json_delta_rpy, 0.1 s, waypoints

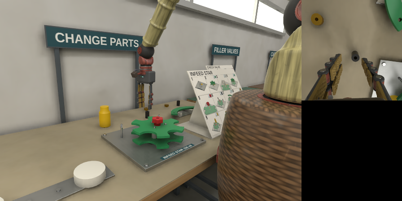R 600 -309 893, -1 0 -100, -97 25 1, 48. Base. Camera 182 525 1140, 41 -88 -23, -90 -43 2

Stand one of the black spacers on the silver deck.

{"arm": {"position": {"x": -10.2, "y": -1.4, "z": -18.8}}, "base": {"forward": 0.9, "left": 0.1, "turn_left": 0.0}}
